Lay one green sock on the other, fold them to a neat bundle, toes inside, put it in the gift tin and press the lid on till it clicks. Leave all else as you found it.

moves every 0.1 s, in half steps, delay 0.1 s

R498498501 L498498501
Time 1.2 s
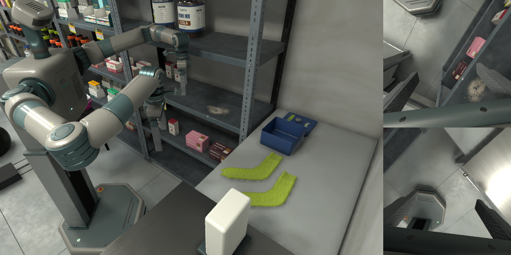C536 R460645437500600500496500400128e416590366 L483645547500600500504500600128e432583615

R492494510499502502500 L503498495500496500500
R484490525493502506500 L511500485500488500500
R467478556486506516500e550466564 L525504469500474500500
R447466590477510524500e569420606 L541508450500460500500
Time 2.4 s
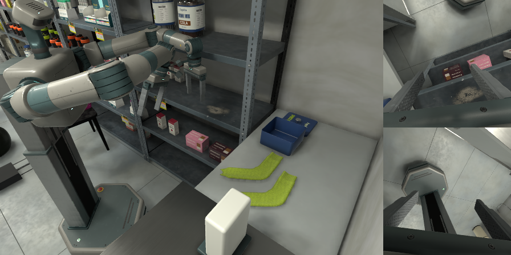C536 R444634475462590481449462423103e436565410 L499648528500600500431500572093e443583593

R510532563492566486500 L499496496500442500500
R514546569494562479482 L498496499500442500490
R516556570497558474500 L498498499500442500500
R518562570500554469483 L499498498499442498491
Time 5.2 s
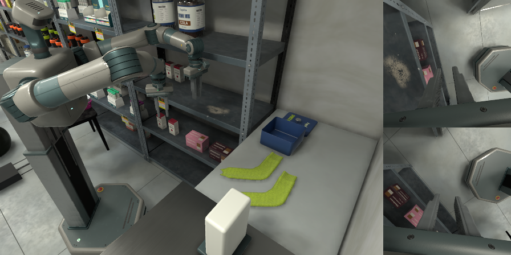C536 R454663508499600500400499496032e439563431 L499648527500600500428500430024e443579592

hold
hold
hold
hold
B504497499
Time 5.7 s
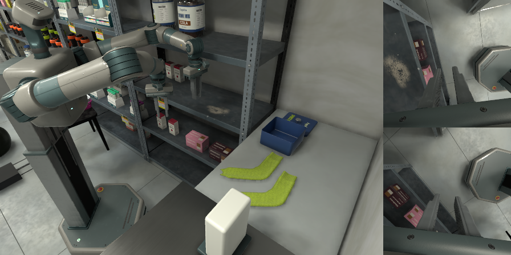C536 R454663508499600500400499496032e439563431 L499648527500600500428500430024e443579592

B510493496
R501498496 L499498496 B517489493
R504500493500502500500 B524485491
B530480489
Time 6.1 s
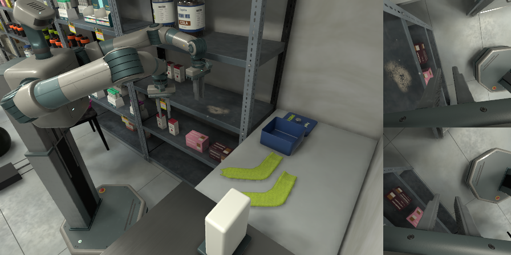C536 R460663501500600500400500498032e444563424 L506648520500600500427500431024e451579584

B535476487
B540473485
B544471483
B546469482
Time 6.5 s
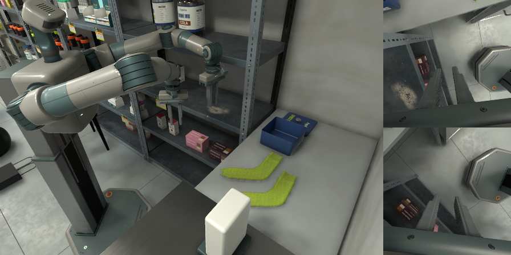C536 R479663480500600499400500503032e457563407 L525648496500600500424500435024e471579567

B548467481
B549466481
B550466481
B549467481
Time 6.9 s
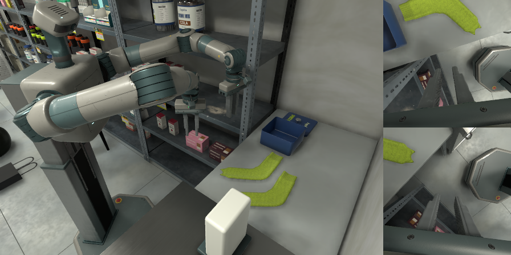C536 R496663459500600500400500508032e472563384 L543648472500600500421500439024e495579543

B548468482
B545470483
B541472484
B537475485
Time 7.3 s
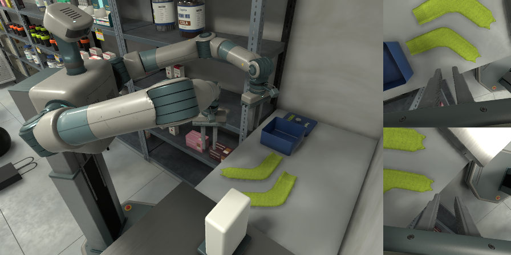C536 R513663435499600500401500514032e485563362 L560648447500600500418500443024e516579520

B532478488
B527482490
B520486492
B514491494
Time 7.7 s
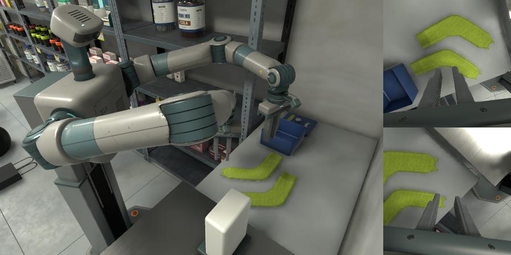C536 R522663420500600500401500517032e492562349 L570648430500600500416500446024e528579505

B507496497
hold
hold
R498504509 L503508512500498500500
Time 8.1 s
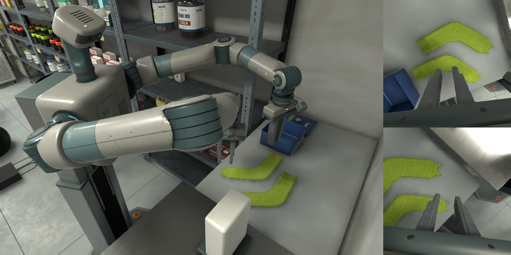C536 R523663419500600500402500517032e493562347 L571648428500600500416500446024e530579503

R503514512 L511524520500496500500
R508530525 L527548539500492500500
R512542538 L535568557500488500500
R511552551 L542582574500484500500
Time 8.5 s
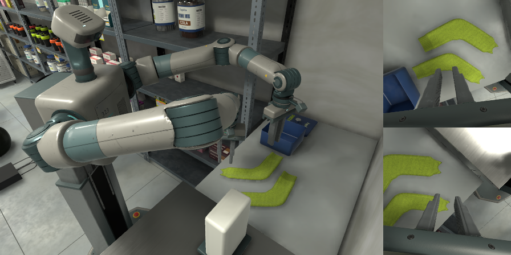C536 R524667422499600500402499517032e495566351 L575654433500600500418500443024e530583506

R511554557 L546590581500482500500
R511556557 L546592583499482498500
R513556557501498498500 L548594583499482498500
R512558555 L548594583499482498500
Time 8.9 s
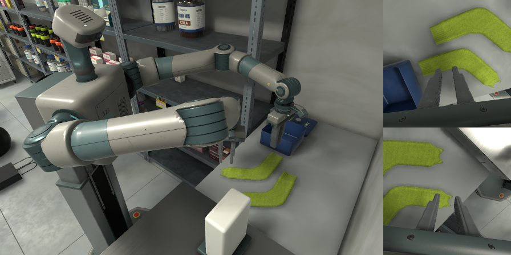C536 R527676432499600499401499517032e499573360 L583670447500600500424499435024e530592513

R512558555 L548594581501482498500
R510564547 L541594570501484498500
R508568539 L532592558499488498500
R504576524e510556537 L520590536499492498500
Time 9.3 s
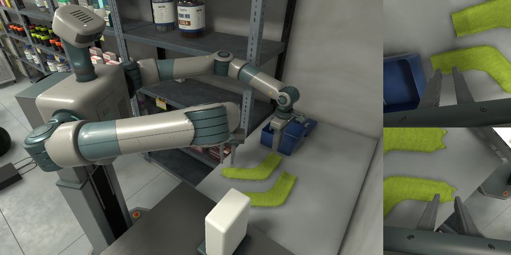C536 R529687440500600500401500517032e502582369 L591686460500600500430500428024e529601517

R501576512 L509584518
R499564502 L502568506
R496548501 L498548501
R496528499 L498526499
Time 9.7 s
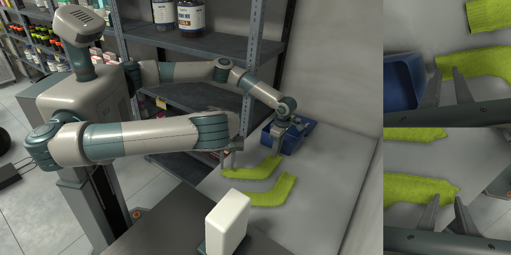C536 R529699442500600500401500517032e502589373 L592699462500600500432500427024e529608516

hold
hold
hold
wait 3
R499496496 L499496496
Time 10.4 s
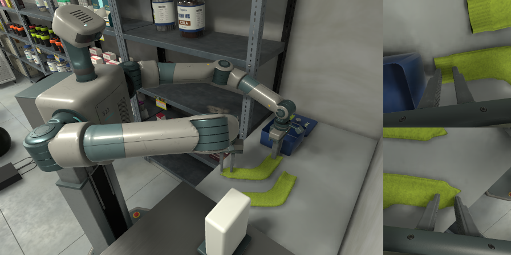C536 R529700442500600500401500517032e503591373 L592700462500600500432500427024e529609516

hold
hold
R499498498
hold
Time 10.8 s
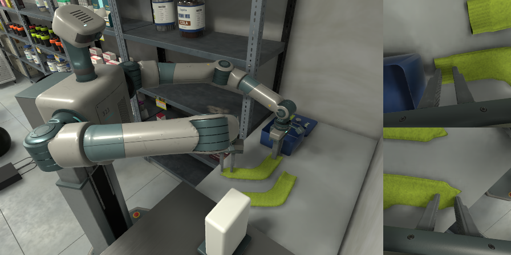C536 R530700442500600500401500517032e503591373 L592700462500600500432500427024e529609515

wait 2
L495498497
R497500497 L496500493
R497504495 L496502493
R497508495 L496506493
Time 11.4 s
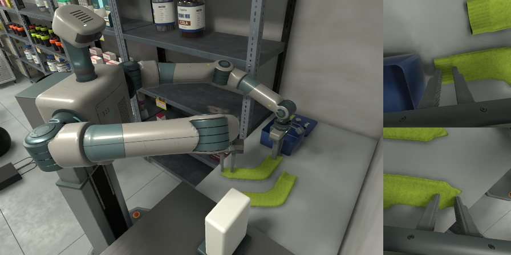C536 R530700442500600500401500517032e503591373 L592700461500600500432500427024e529609515

R497510497 L497508497
R498510499 L495510497
R498510501 L498510499
R498510499 L498508499
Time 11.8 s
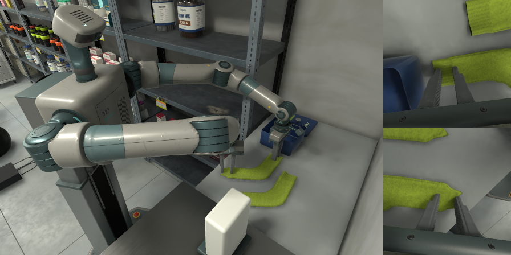C536 R530702441500600500401500517032e503592373 L592702461500600500432500427024e529610514

R498510499 L498508499
R498510499 L496510499
R498498499 L498496499
hold
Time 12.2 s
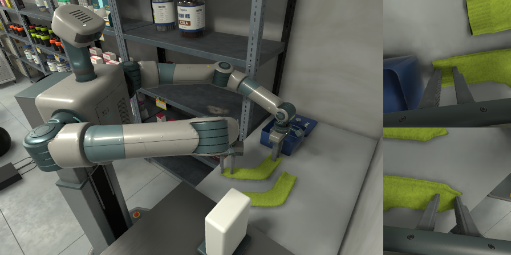C536 R530703441501600500401501517032e503593373 L592703461501600500432500427024e529611514

hold
hold
R497498497
hold
R499500496500500500490 L497498497500500500490
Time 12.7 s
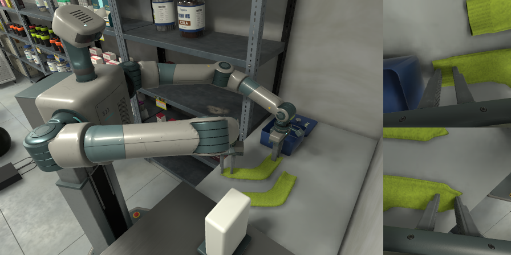C536 R530703441500600500401500517032e503593373 L592703461500600500432500427024e529611514

R503500497 L494500493500500500490
R507500496500500500490 L492500492500500500497
R511500495500500500490 L489500490
R511500495500500500493 L490500492500500500494
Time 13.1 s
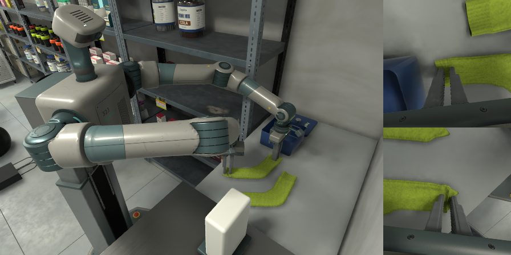C536 R531703441500600500401500516012e503593373 L592703460500600500432500427011e529611514

R514500496500500500494 L490500492500500500494
R510500497 L492498494
hold
R501492498 L495492497
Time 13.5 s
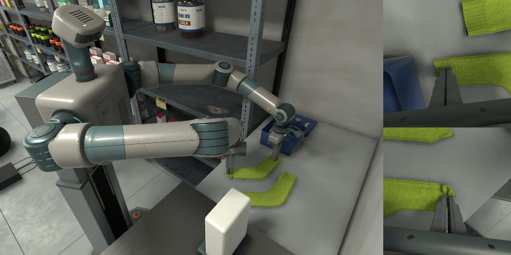C536 R533703441500600500401500516004e503594373 L591703459500600500432500427001e529611514

R499482498 L497480497
R499466498 L498464499
R500450500 L498448499
R498440501 L496440499
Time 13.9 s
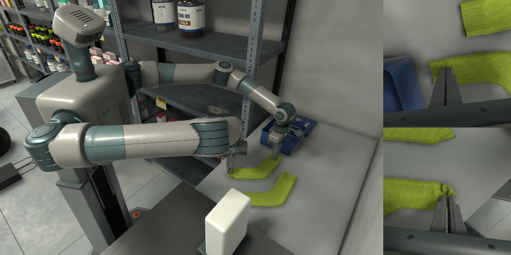C536 R533700440500600500401500517004e503591372 L591700459500600500432500427001e529608515

R496442499 L496440499
R498454499 L498454499
R498472499 L498472499
L498488499
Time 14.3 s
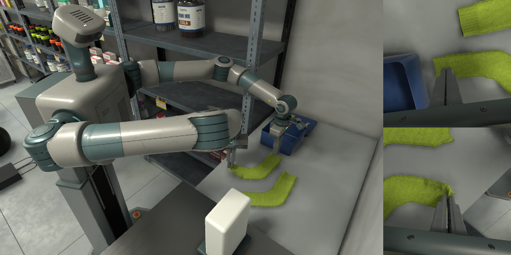C536 R533691441500600500401500516004e502586371 L590691459501600499432500427001e529604516

hold
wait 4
L496498501
R496500499
hold
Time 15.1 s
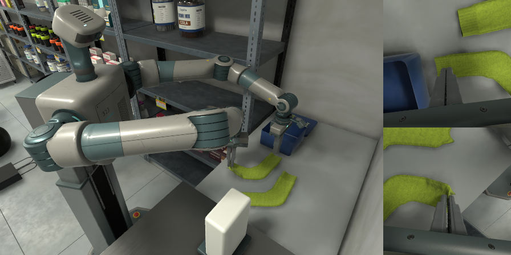C536 R533691441500600500401500516004e502586371 L590690459500600500432500427001e529604516

hold
hold
hold
L498500499500500500523
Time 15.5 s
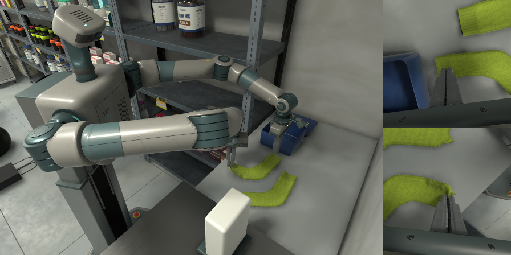C536 R533691441500600500401500516004e502586371 L590690459500600500432500427001e529604517

L498504499
L496508499500502500500
L496512499
L496512499
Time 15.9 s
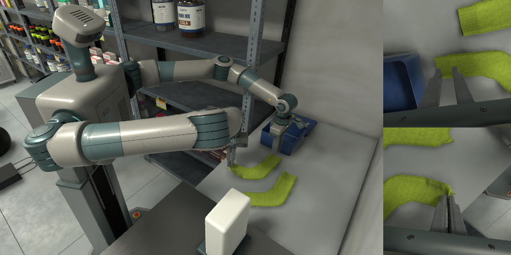C536 R533691441500600500401500516004e502586371 L590692459500600499431500427024e529605516

L498512501502502499500
L498512501
L498512499500504500500
L498512499
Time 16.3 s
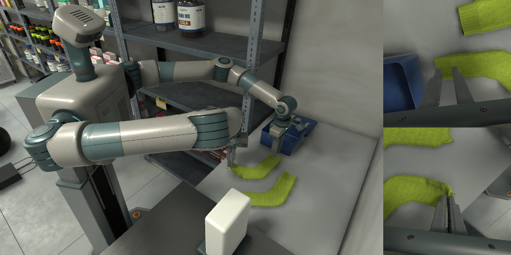C536 R533691441500600500401500516004e502586371 L590695459500600500430500428024e529606516

L498512499500502500500
L496512501500502500500
L496512501
L496512501500502500500
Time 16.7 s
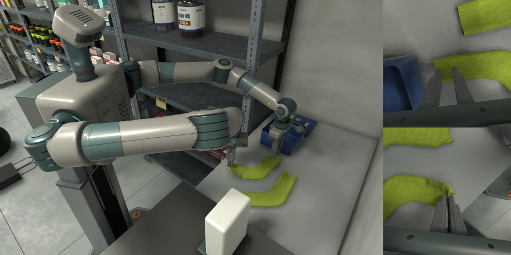C536 R533691441500600500401500516004e502586371 L590697459500600500429500429024e529607515

L498512501502502499500
L498512499502504499500
L498512499
L498512499
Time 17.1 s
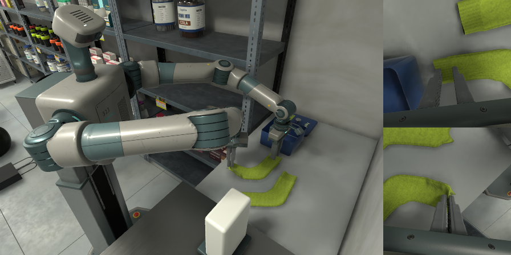C536 R533691441500600500401500516004e502586371 L590700460500600501428500430024e529609515

L498512499
L498510499
L498510499
L496508499
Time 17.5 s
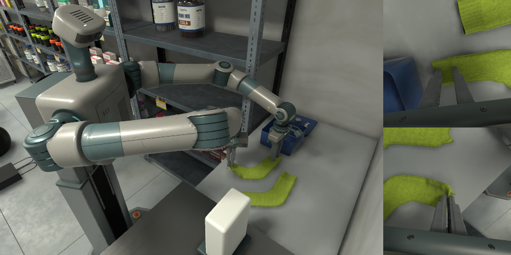C536 R533691441500600500401500516004e502586371 L590702460500600500428500431024e529610514

L496510499
L496510501
L498510501
L498498499
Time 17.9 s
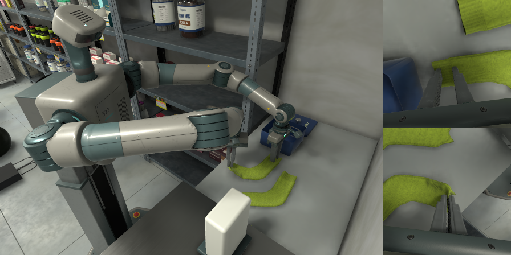C536 R533691441500600500401500516004e502586371 L590703460500600500428500431024e529611514

hold
hold
L496498499
hold
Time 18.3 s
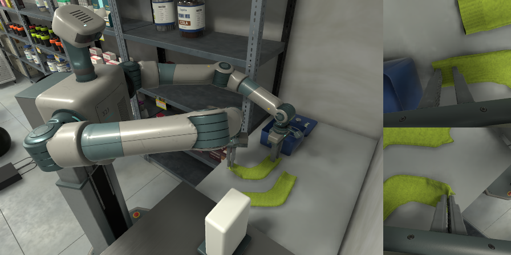C536 R533691441500600500401500516004e502586371 L590703460500600501428500431024e529611514

hold
L495498497500500500490
L493500496500502500490
L490500494500502500496
L490500492500500500493
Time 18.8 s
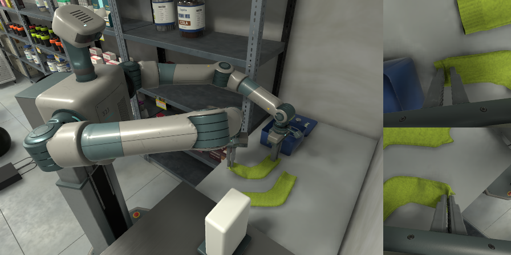C536 R533691441500600500401500516004e502586371 L590703459500600500428500431011e529611514

L490500492500500500495
L490500492
hold
L493498496
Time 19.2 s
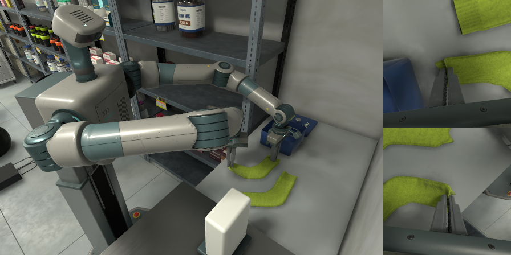C536 R533691441500600500401500516004e502586371 L589703458500600500427500431005e529611514

L495488497500500500490
L495474497
L498456499
L498442499
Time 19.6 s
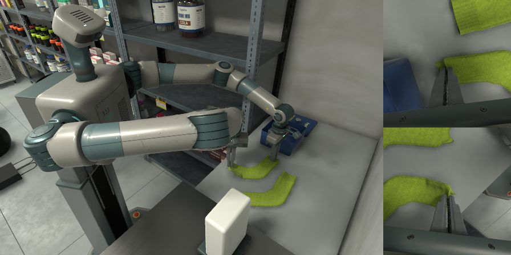C536 R533691441500600500401500516004e502586371 L588700458500600501427500431004e529609515

L498438499
L498446499
L498462499
hold
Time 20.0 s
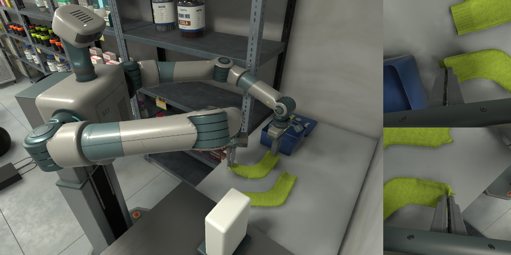C536 R533691441500600500401500516004e502586371 L589691458500600500427500431004e529604516

hold
hold
hold
R499492488 L499490490
R503484472 L502484477
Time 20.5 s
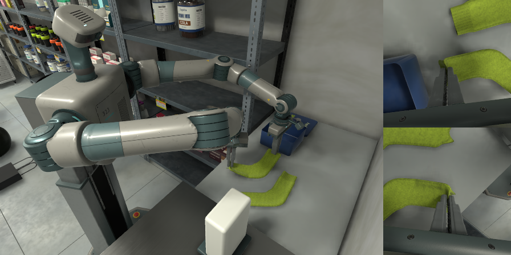C536 R533691440500600500401500516004e502586370 L589690458500600500427500431004e529604516

R509470448 L509470454
R514460426 L512462435500498500500
R517458407 L518458419
R519464398500496500500 L520466410500494500500
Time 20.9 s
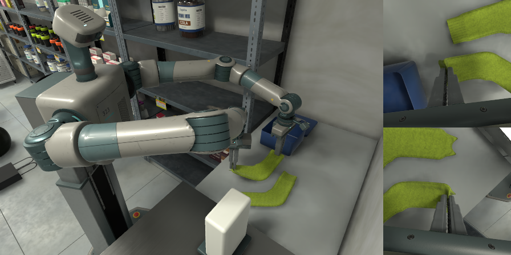C536 R535685430500600500401500516004e501582361 L591685449500600500428500431004e531602507

R521480391500494500500 L521480404499492498500
R523494389500492500500 L520494402499488498500
R522504387500492500500 L520502402499486498500
R521508389500492500500e481512426 L521508404499486498500
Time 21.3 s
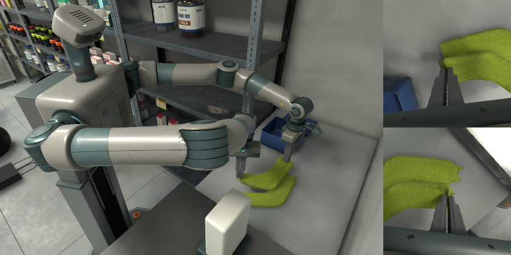C536 R540684410500600500401500512004e498581346 L596684431499600500433499426004e532603490

R517520405e485516444 L516518417499488498500
R512532427498496501500 L511532437499490498500
R503548462 L503546470
R497558495500498500500 L495558497
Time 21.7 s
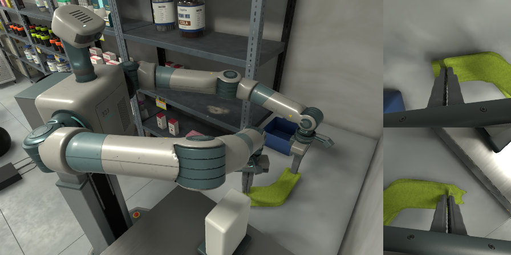C536 R542688399500600500400500510004e495583338 L598688421500600500437500423004e530607473

R490558517 L489558520
R487554528 L485554529
R487546528 L485546529
R487540522 L487538522
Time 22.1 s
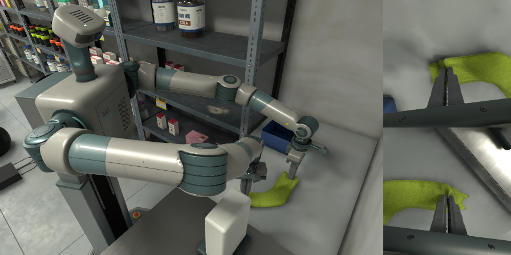C536 R540699402500600500400500509004e497590341 L596699425500600500437500422004e531612477

R491530513 L489530513
R495520505 L494518508
R490510503 L498508509
R484502502500500500514 L503502510500500500510
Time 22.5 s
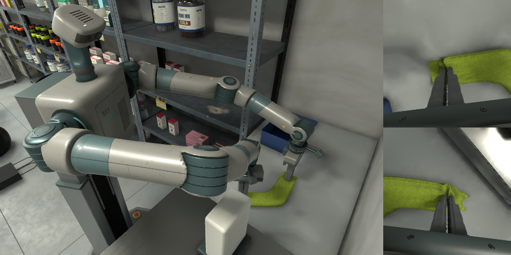C536 R540702403500600500400500509004e498592342 L596702426500600500437500423004e530614479

R478500502 L505500511
R478500502500500500526 L505500511500500500511
hold
R490498501 L500498506
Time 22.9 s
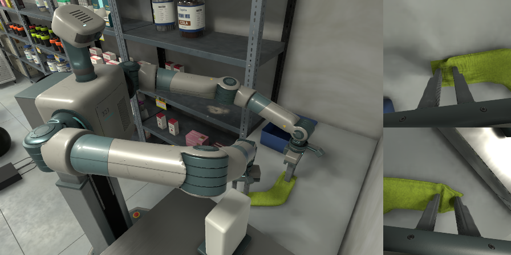C536 R537702404500600500400500509032e497592342 L597702428500600500437499423024e530615478

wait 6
R498500501
hold
hold
R498500501499500498500 L496490501
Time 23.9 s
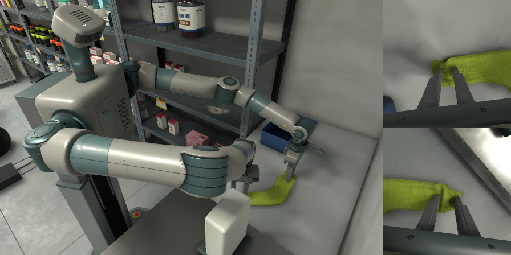C536 R536702404500600500400500509032e497592341 L597702428500600500437500423024e530615479

R498502501499500496500 L497478503
R498502501500500494500 L503460512
R498504501500500492495 L510446522500500500510
R500504500 L521438540
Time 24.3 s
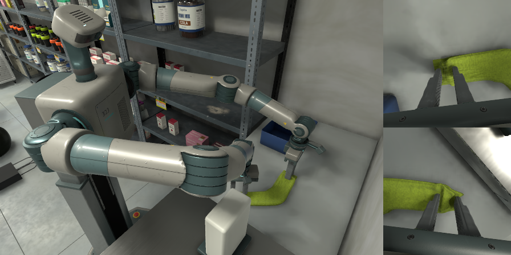C536 R537703404503600500400503509027e497591341 L598697430500600500437500422026e531612481

R500504500499500496490 L527440555
R504504499 L530450560
R506504498499500498491 L527460555
R510504497500500500491 L518474537
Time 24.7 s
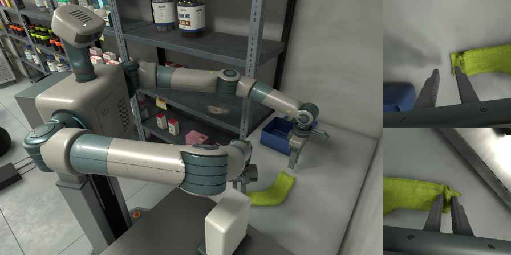C536 R537703404505600500401505509008e497591342 L603689439500600499437499423034e532607485

R510504497500500500500 L509484520
R510504497500500500495
R508504498
L496496501
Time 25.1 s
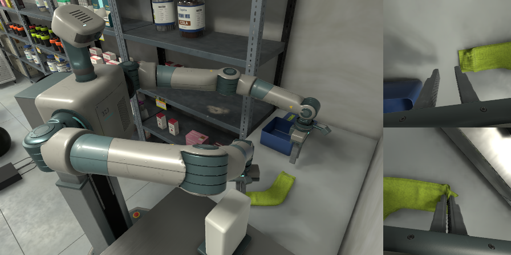C536 R539703404505600500401505509005e497591342 L605687441500600499437499423034e532607485

R501500498
R501492498501500502500
R506480498501498504500
R514462498500498506500
